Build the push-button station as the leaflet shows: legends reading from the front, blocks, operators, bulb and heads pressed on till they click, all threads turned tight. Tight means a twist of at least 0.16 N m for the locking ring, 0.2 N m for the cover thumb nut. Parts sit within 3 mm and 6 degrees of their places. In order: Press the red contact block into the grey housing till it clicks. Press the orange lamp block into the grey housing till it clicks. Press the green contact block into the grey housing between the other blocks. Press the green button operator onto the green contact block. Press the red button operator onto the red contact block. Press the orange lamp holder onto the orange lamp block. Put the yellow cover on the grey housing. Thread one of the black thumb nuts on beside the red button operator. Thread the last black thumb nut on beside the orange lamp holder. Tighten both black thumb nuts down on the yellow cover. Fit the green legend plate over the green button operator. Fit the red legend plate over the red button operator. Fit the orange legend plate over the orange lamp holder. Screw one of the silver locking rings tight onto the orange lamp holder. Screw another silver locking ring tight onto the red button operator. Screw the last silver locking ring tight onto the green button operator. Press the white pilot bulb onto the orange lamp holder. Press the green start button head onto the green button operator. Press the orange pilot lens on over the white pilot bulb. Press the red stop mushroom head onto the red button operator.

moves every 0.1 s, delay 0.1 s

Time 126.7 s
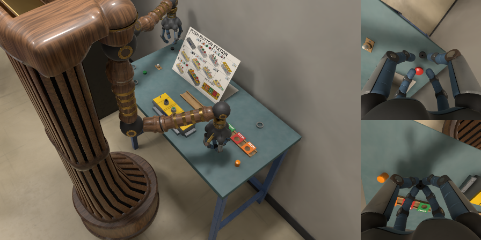C551 R551844489501600500473500596018t500480678i518500678m500518679r480500678e448792477 L491841701499600499452501588049t500535679i533500679m500466679r467500679e439755612

R471493528500457501500 Lt500498500
R471496528501457501500 Lr498500500
R472497528501458500500 Lr499500500
R472497528501458500500
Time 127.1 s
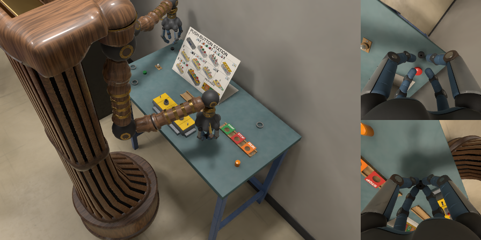C551 R538840501500600500419500559018t500480678i518499678m501518679r480500678e440791472 L492842701500600500452500588043t500532679i531500679m500469679r469500679e439756612

R471497529500458501500
R469497530500458501500
R471497529501463501500
R474497525501471500500
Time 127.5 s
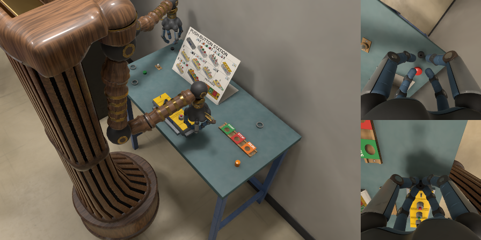C551 R526839514500600499400500496018t500480678i518499678m501518679r480500678e436790465 L492842701500600500452500588043t500531679i531500679m500469679r469500679e439756612

R480497519501480500500
R486498513501487501500
R492499507500494501500
hold
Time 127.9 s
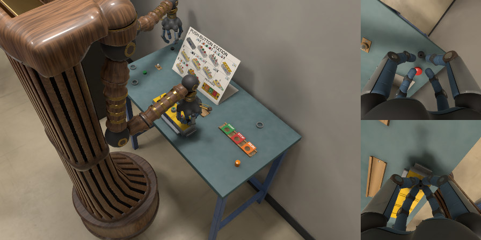C551 R517838523500600500407500463018t500480678i518499678m501518679r480500678e435789461 L492842701500600500452500588043t500531679i531500679m500469679r469500679e439756612

R499500500501500500500
hold
R499499499
hold
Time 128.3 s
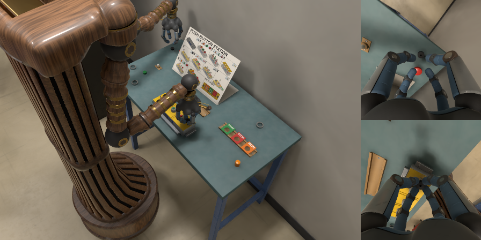C551 R516838524500600500408500461018t500480678i518499678m501518679r480500678e435789461 L492842701500600500452500588043t500531679i531500679m500469679r469500679e439756612

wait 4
R499500499
hold
hold
hold
R499501499
R500503499
